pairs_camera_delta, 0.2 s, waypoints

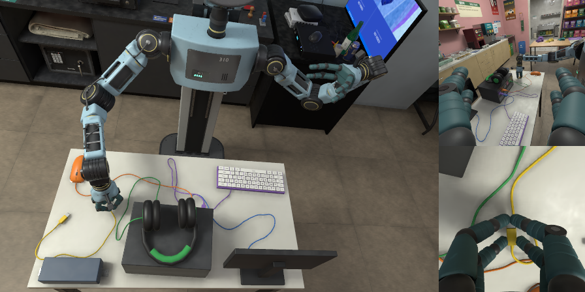R -400 212 1058, -10 64 76, -85 33 -40, 0, tips 19 -10 129, 19 5 128, -19 13 131, -19 -13 130. L 338 -204 941, -91 30 -30, -42 -71 57, 112, tips 19 66 131, 19 -66 131, -19 -66 131, -19 66 131. Base. Camera 1084, 17 -55 -82

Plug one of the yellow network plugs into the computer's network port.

R: position x=+6 y=+15 z=+10 rotation rx=-3.4 ry=+4.0 rz=+4.6 thumb thumb_x=+0 thumb_y=+2 thumb_z=-1 index index_x=+0 index_y=-3 index_z=-2 middle middle_x=+0 middle_y=-12 middle_z=-5 ring ring_x=+0 ring_y=+12 ring_z=-5 | L: position x=+0 y=+0 z=+0 rotation rx=+0.0 ry=+0.0 rz=+0.0 | base forward=+0 left=+0 turn_left=+0.0
